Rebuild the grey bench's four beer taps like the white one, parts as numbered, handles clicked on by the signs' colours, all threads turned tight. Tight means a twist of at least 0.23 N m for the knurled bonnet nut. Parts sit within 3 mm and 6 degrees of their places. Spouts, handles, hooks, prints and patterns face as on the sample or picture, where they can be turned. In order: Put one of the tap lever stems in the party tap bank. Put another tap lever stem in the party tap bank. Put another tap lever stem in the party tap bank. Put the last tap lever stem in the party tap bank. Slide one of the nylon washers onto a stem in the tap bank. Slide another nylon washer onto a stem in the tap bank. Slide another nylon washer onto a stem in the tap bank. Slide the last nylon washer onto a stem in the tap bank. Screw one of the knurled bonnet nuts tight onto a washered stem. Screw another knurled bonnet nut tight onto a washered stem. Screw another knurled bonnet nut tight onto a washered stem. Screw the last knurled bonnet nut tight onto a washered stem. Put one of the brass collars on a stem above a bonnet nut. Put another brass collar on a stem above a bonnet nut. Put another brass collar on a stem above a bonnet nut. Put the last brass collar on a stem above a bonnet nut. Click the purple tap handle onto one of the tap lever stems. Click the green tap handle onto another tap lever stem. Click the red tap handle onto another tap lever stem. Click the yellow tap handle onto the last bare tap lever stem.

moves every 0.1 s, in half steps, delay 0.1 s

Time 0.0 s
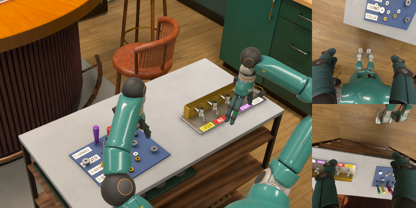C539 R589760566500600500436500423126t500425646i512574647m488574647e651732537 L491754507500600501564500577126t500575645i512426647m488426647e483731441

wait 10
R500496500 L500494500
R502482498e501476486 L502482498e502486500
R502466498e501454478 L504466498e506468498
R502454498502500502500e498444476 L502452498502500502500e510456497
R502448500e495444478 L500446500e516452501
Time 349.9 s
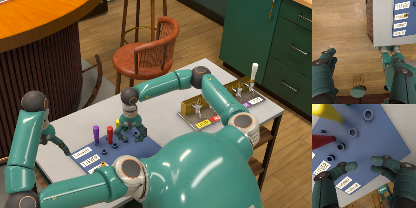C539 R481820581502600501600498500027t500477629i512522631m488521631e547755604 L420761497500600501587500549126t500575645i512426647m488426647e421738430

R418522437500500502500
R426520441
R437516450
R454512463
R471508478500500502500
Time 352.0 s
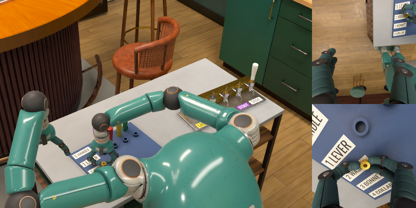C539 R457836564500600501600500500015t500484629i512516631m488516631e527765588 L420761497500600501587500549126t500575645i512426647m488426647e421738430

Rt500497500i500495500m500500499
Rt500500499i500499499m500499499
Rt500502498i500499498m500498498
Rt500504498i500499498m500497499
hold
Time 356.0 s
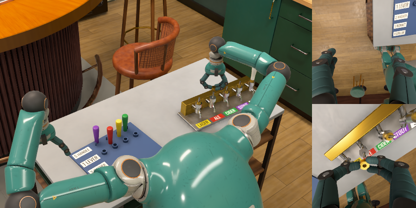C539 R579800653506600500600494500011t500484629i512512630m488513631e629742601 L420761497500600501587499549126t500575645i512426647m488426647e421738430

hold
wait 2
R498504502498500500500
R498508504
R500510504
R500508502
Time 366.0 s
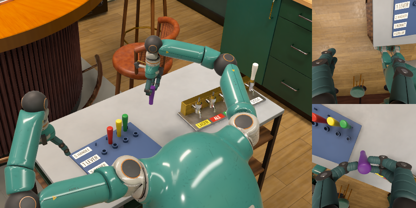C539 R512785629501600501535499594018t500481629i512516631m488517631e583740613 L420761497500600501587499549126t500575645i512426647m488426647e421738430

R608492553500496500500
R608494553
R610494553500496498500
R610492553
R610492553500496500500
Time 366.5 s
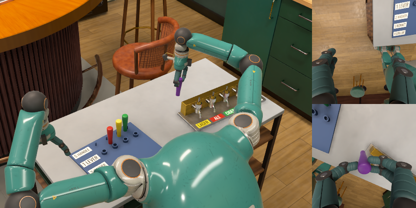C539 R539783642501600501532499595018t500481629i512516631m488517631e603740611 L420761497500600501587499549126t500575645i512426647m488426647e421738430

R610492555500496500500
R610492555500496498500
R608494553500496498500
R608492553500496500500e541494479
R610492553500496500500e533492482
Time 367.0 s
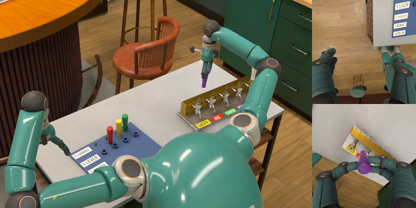C539 R570781656501600500529500596018t500481629i512516631m488517631e620740606 L420761497500600501587499549126t500575645i512426647m488426647e421738430

R610492553e525494484
R610492553500498498500
R608492553502496498500
R605494551
R593500546t500511495m500487493
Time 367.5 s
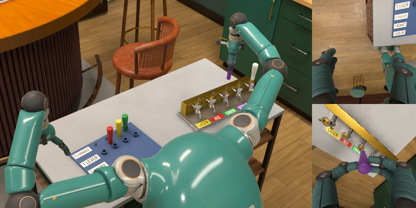C539 R600779670501600500526500597018t500481629i512516631m488517631e626739602 L420761497500600501587499549126t500575645i512426647m488426647e421738430

R577508539
R550518525
R525524512
R508516505
R502506502
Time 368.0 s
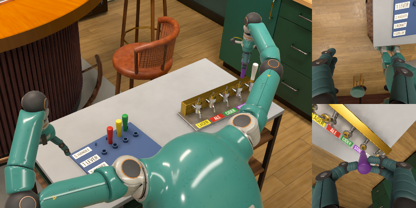C539 R616783677501600500526500597018t500481629i512515631m488516631e622741605 L420761497500600501587500549126t500575645i512426647m488426647e421738430

R500500500500500500500
hold
hold
R494506500504500498500
R490512499506500498500t500516492i500485491m500484490
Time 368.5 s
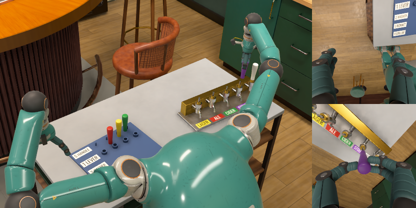C539 R615783677502600501526499597018t500481629i512515631m488516631e623741604 L420761497500600501587500549126t500575645i512426647m488426647e421738430

R492514497506500498500t500518490i500484490m500483489
R494516496t500519490i500483490m500482489
R496516498
R500514500
R500512502
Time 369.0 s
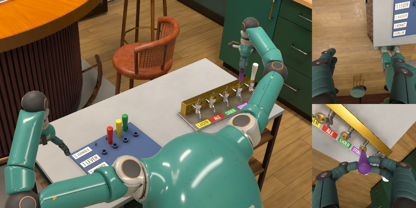C539 R614788677503600504526496597018t500481629i512516631m488517631e627742603 L420761497500600501587500549126t500575645i512426647m488426647e421738430

R500514500
R500518500
R500520500
R500518500
R500514500t500514493i500487493m500485492
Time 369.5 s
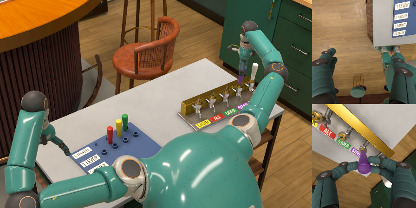C539 R614792677503600504526496597018t500481629i512516631m488517631e627743603 L420761497500600501587500549126t500575645i512426647m488426647e421738430

R500510500t500505498i500495498m500495498
R500510500t500499500i500501500m500501500
R500520500498500502500t500498500i500502500m500502500
R502534502496500502500t500496500i500504500m500504500
R500544502494500502500t500496500i500505500m500504500
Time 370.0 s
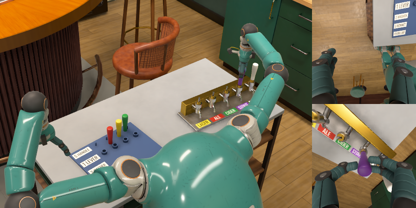C539 R614797677502600503526497597023t500479629i512517631m488519631e628745603 L420761497500600501587499549126t500575645i512426647m488426647e421738430

R500544500494500502500t500496500i500506500m500505500
R500542500t500498501
R500540502
R500534500
R500526500t500501500
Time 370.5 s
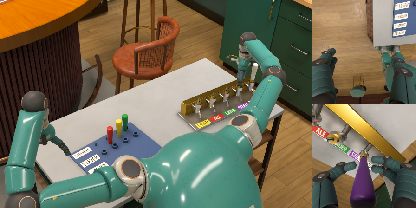C539 R614807677501600500526500597031t500475630i512523631m488523631e627749604 L420761497500600501587499549126t500575645i512426647m488426647e421738430

R500520500i500500499
R500518500
R500524500
R500530500
hold
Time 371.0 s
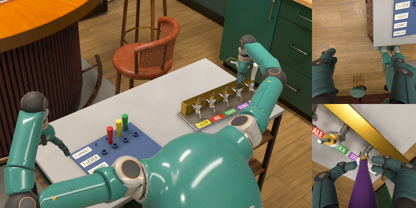C539 R614810677500600501526499597030t500476630i512523630m488524631e627750604 L419761496500600501587499549126t500575645i512426647m488426647e421738430

R502526500
R502518502
R502506502
R500482500
R500456500
R502436500
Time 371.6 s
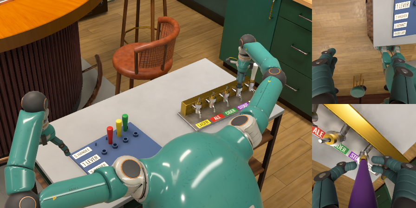C539 R614807677501600500526500597030t500476630i512523630m488524631e627749604 L420761497500600500587500549126t500575645i512426647m488426647e421738430

R502436500t500504499i500496500m500495499
R500448500i500495500m500494499
R498464500t500504500
R500482500t500503500i500495500m500495500
R500494500t500498500i500495500m500495500
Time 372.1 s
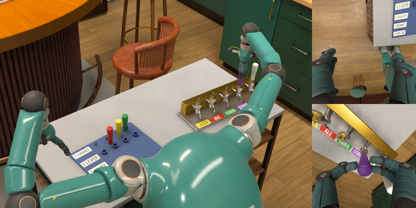C539 R614794677501600500526500597023t500479629i512519630m488519630e626745604 L420761497500600501587500549126t500575645i512426647m488426647e421738430

Ri500498500m500501500
Rt500506496i500496497m500496497
Rt500515492i500492495m500491495
R500498500t500517491i500490494m500488494
R500496500t500512494i500491495m500490495
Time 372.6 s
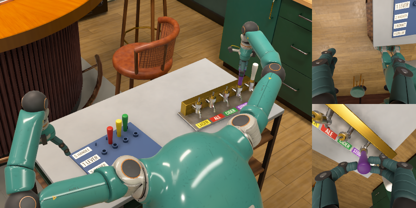C539 R614793677501600500526500597019t500480628i512516630m488517630e625745604 L420761497500600501587500549126t500575645i512426647m488426647e421738430

R500494500t500514493i500489494m500487494
Rt500515492i500487494m500485493
Rt500517490i500485492m500484492
Rt500517489i500484491m500483490
Rt500519489i500483491m500482490
hold
R500498498
R500502498t500515492i500487493m500486493
Rt500505498i500495498m500495498
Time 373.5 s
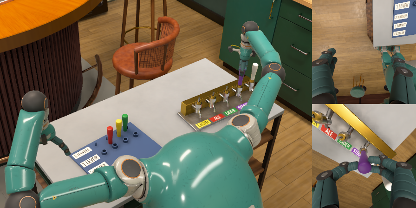C539 R614793677501600500526500597018t500482630i512516631m488517631e625745604 L420761497500600501587500549126t500575645i512426647m488426647e421738430

Rt500499500i500501500m500501500
Rt500498500i500502500m500502500
Rt500496500i500504500m500504500
Rt500496500i500504500m500504500
Rt500495499i500506499m500505499
Rt500498499i500504499m500503499
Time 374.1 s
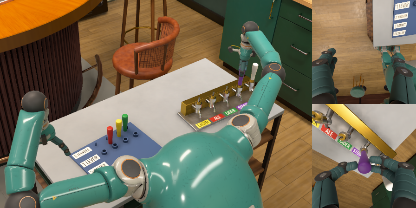C539 R614793677501600500526500597025t500478630i512520632m488520632e625745604 L420761497500600501587500549126t500575645i512426647m488426647e421738430

Rt500499500i500502499
hold
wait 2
R500480500
R498462500t500497500i500503500m500503500
R484454493500498500500e492478499
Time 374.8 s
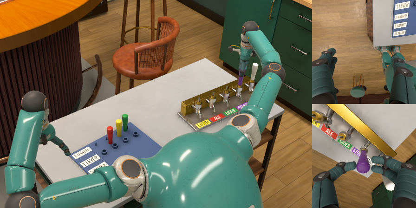C539 R614791677501600500526500597031t500475630i512523631m488523631e625744604 L420761497500600501587500549126t500575645i512426647m488426647e421738430

R463460484t500498500e498478496
R436478472500494500500e509486489
R415502461500490500500
R405512456500486500500
R401516454498482502500
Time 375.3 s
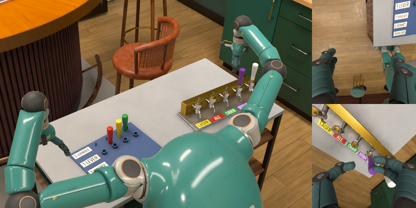C539 R598784670501600501520499598036t500473630i512526631m488526631e626741603 L420761497500600500587500549126t500575645i512426647m488426647e421738430

R401522454498478502500
R399520456500476500500
R401520456500476500500
R401520456498476502500
R401520456498476502500e465504516
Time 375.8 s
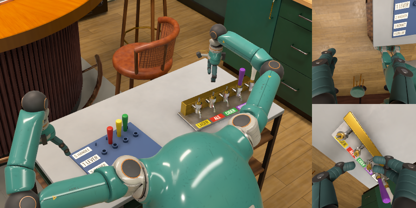C539 R573789660501600501501499600036t500473630i512526631m488526631e623742605 L420761497500600501587500549126t500575645i512426647m488426647e421738430

R401520456500474500500e455500519
R401518456500474500500
R401520456500476500500
R401520456500476502500
R401520456500474502500
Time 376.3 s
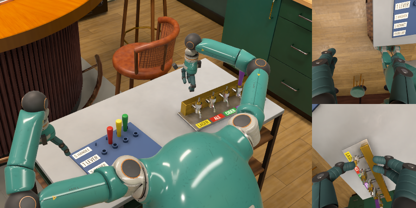C539 R543795647501600501475500597036t500473630i512526631m488526631e606745611 L420761497500600500587500549126t500575645i512426647m488426647e421738430

R403518456500476500500
R401518456500476500500
R401520456500476500500
R401522454500474500500
R403520456500476500500
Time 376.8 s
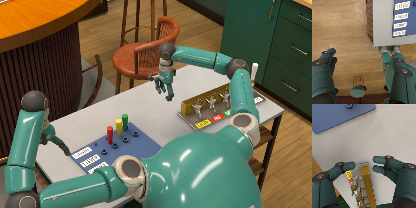C539 R516801635501600501453500588036t500473630i512526631m488526631e584749614 L420761497500600501587500549126t500575645i512426647m488426647e421738430

R403520456500476502500
R401520456500480502500e411506486
R403520456500484500500
R411516460500488500500
R424516465
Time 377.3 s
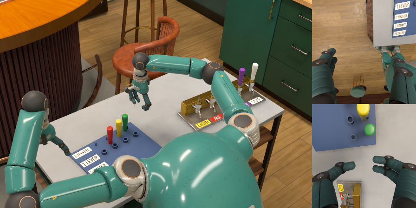C539 R489806623501600501437500578036t500473630i512526631m488526631e559752610 L420761497500600500587500549126t500575645i512426647m488426647e421738430

R444510473500498502500
R463508482
R482504493
hold
hold
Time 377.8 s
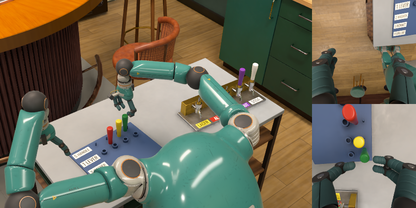C539 R477809618501600500436500576036t500473630i512526631m488526631e551753606 L420761497500600501587500549126t500575645i512426647m488426647e421738430

hold
R500508502502500500500
R500520504
R500532502
R500536502
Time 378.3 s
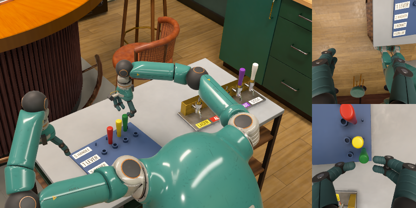C539 R477810618501600502436499577036t500473630i512526631m488526631e551754606 L420761497500600501587499549126t500575645i512426647m488426647e421738430

R500536502
R500530500t500506500i500496500m500496500
R500520500t500507500i500495500m500495500
R500510500i500495500m500495500
R500504500i500495500m500495500
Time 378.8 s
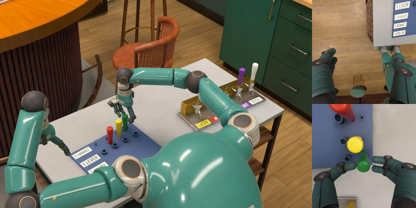C539 R477819619501600502436499576030t500477630i512524631m488524631e551758606 L420761497500600501587500549126t500575645i512426647m488426647e421738430

Ri500495500m500495500
Rt500501500i500495500m500495500
Rt500502500i500495500m500495500
Rt500498500i500500499m500495500
Rt500501498i500498499m500498499
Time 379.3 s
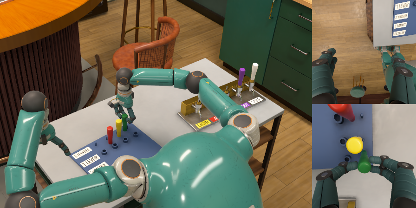C539 R477819619501600502436499576020t500480630i512517631m488517631e551758606 L420761497500600501587500549126t500575645i512426647m488426647e421738430

Rt500507496i500495497m500495497
Rt500510495i500493497m500495496
R500498500t500508496m500495497
R500488500m500494497
R502474500
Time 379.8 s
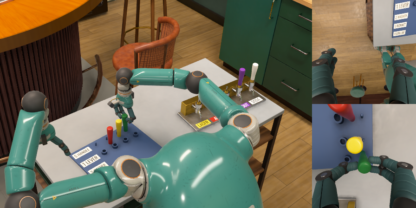C539 R477819619501600502436499576019t500481629i512517630m488516631e551758606 L420761497500600501587500549126t500575645i512426647m488426647e421738430

R508456503i500493496m500493496
R518446507t500509496i500491496m500492496
R547448519500502500500m500491496
R576454531500506500500i500490496
R595464538498510500500t500510496
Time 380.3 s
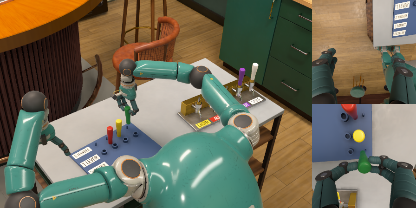C539 R485807622500600502437499577019t500481629i512517630m488516631e561751610 L420761496500600501587499549126t500575645i512426647m488426647e421738430

R599472540498514500500i500490495m500491495
R599476542500516498500
R599476542500516498500
R599476540500516500500t500511495i500489494m500490494
R599476540500518500500
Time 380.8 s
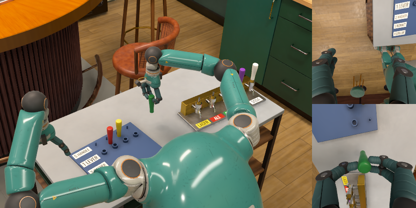C539 R509800631500600501446499584019t500481629i512517631m488516631e582748614 L420761497500600501587499549126t500575645i512426647m488426647e421738430

R599476540498518500500
R599476540498518498500e575482489
R597476540500516498500m500489494e573476483
R597474542500516500500t500512495i500488494e569482482
R599474542500518500500
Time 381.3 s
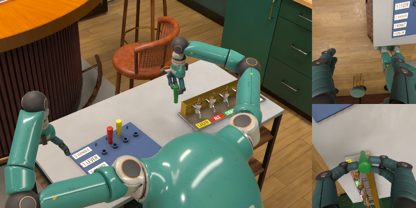C539 R539792643500600501462499593019t500481629i512517631m488516631e608743611 L420760497500600501587499549126t500575645i512426647m488426647e421738430

R599478540500518498500
R599476540500518498500
R599476542500518500500
R599474542500516500500
R599474540500516500500
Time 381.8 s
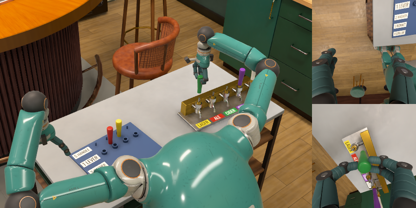C539 R567786654500600500479500598018t500481629i512517631m488516631e623741604 L420761497500600501587499549126t500575645i512426647m488426647e421738430

R597476540500516500500
R597478540500512498500
R588486536500508498500
R576494531502506500500
R549508521
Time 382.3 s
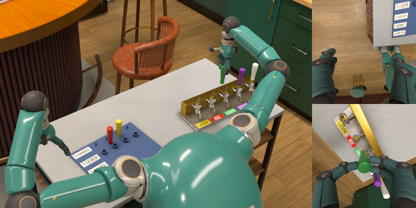C539 R591781663500600500489500599018t500481629i512517631m488516631e628740601 L420761497500600501587499549126t500575645i512426647m488426647e421738430

R527518510
R510514503500500498500
R502504502
hold
R498500500
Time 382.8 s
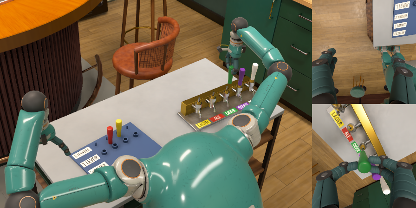C539 R598783666501600500491500600018t500481629i512517631m488516631e630740600 L420761497500600501587499549126t500575645i512426647m488426647e421738430

hold
hold
R496506496504500502500t500516491i500484490m500485490
R492510495506500504500t500517490i500483489m500484490
R494512492506500504500t500518490i500482489m500483490
R494514494
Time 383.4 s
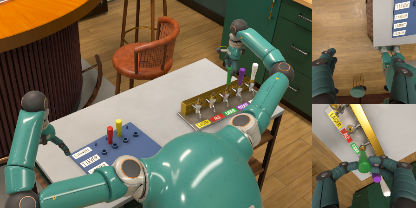C539 R597785665499600504491496599018t500481629i512517631m488516631e633740598 L420761497500600501587500549126t500575645i512426647m488426647e421738430

R496514498
R500514500e504494494
R500514500e504492494
R500514500e504500496
R500518500e504506498
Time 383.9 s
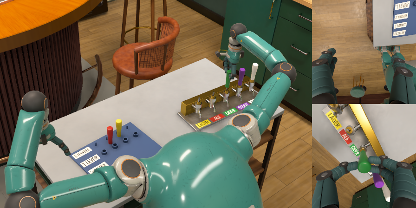C539 R597789665499600505491495599018t500481629i512517631m488516631e633740598 L420761497500600501587499549126t500575645i512426647m488426647e421738430

R500522500
R500518500
R500514500t500514493i500486492m500486492
R500510500t500505498i500495498m500495498
R500510500t500499500i500501500m500501500
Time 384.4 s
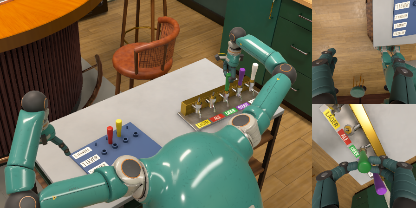C539 R597793665499600505491495599018t500481629i512517631m488516631e634741598 L420761496500600501587499549126t500575645i512426647m488426647e421738430

R500522500498500498500t500498500i500502500m500502500
R500534502494500498500t500496500i500504500m500504500
R500542502494500498500t500495500i500504500m500505500
R500544502494500496500i500505500m500506500
R498544500t500498500
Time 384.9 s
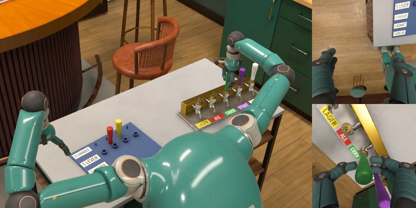C539 R597800665500600501491499600027t500476629i512521631m488520631e633743599 L420761497500600501587500549126t500575645i512426647m488426647e421738430

R498542500
R500534500m500500499
R500526500
R500520500
R500520500t500501500
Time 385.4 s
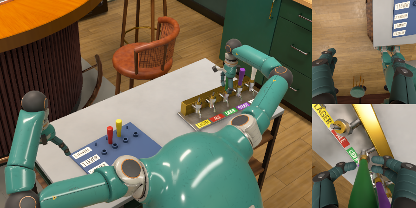C539 R596809665501600500491500600031t500475629i512523631m488523630e632746600 L420761497500600501587499549126t500575645i512426647m488426647e421738430

R502524500
R502530500
hold
hold
R502518500
R502506500
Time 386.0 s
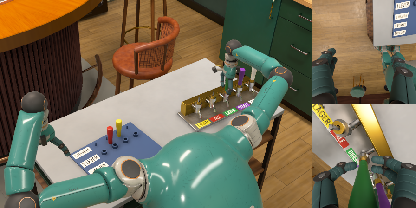C539 R596810665500600501491499600030t500476629i512523631m488523630e632747600 L420761496500600501587499549126t500575645i512426647m488426647e421738430

R502482500
R502456500
R500436500
R500434500t500504500i500495499m500496500
R500448500m500495500
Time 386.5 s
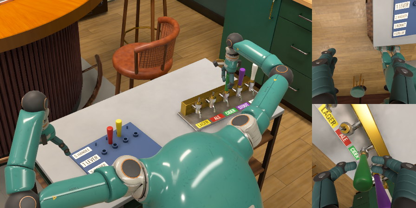C539 R596798665501600500491500600029t500477629i512523631m488522630e632744600 L420761496500600501587499549126t500575645i512426647m488426647e421738430

R500462500t500504500i500495500
R500480500t500503500i500495500m500495500
Ri500495500m500495500
Rt500498500i500499500m500498500
Rt500505496i500495497m500496497
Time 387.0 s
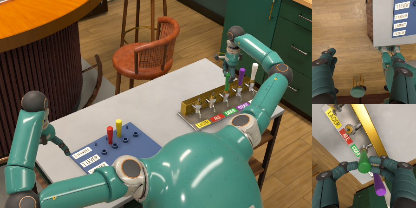C539 R596793665501600500491500600021t500479630i512517631m488517631e631742600 L420761497500600501587500549126t500575645i512426647m488426647e421738430

R500500500t500513492i500490494m500490494
R500498500t500519489i500486492m500486492
R500496500
R500494500t500519489i500484492m500484492
hold
Ri500483491
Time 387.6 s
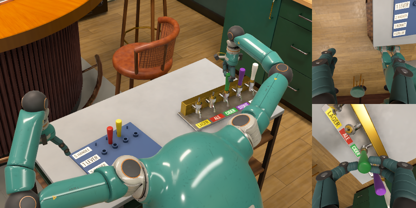C539 R596793665501600500491500600018t500482629i512517631m488517631e631742600 L420761497500600501587500549126t500575645i512426647m488426647e421738430

Rm500483490
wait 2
R500498498
R500500498t500514492i500487493m500487493
Rt500505498i500495498m500495498
R500502500t500499500i500501500m500501500
Rt500498500i500502500m500502500
Rt500496500i500504500m500504500
Rt500496500i500505500m500505500
Rt500495500i500505500m500505500
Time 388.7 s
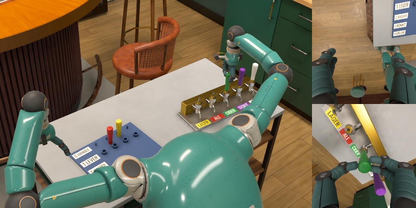C539 R596793665501600500491500600026t500478630i512520631m488520631e631742600 L420761497500600501587500549126t500575645i512426647m488426647e421738430

Rt500498500i500503499m500503499
hold
hold
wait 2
R500482500
R498464498t500497500i500503500m500503500
